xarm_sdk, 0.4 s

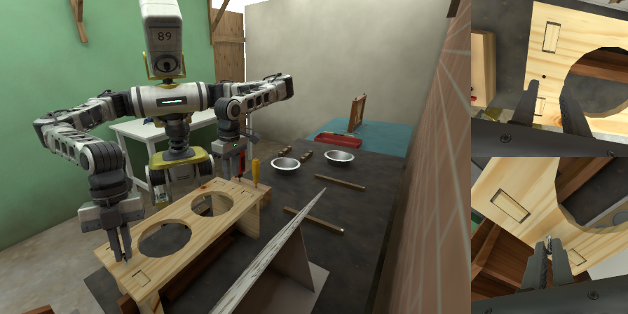R 629 -177 193, 25 -1 -97, -3 100 -2, 8. L 440 130 223, 0 0 -100, 50 -87 0, 28. Base. Camera 1041 -51 561, -87 29 -40, 33 94 -4
right.set_servo_cartesian([628.5, -177.0, 192.6, -178.8, 14.7, -178.1])
right.set_gripper_position(62)
left.set_servo_cartesian([439.6, 130.4, 223.4, 180.0, 0.1, 29.9])
left.set_gripper_position(215)
base.move(0.0, 0.0, 0.0)

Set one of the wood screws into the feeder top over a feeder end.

right.set_servo_cartesian([628.3, -177.0, 183.2, -178.8, 14.6, -178.1])
right.set_gripper_position(0)
left.set_servo_cartesian([439.7, 130.5, 223.4, 180.0, 0.1, 29.9])
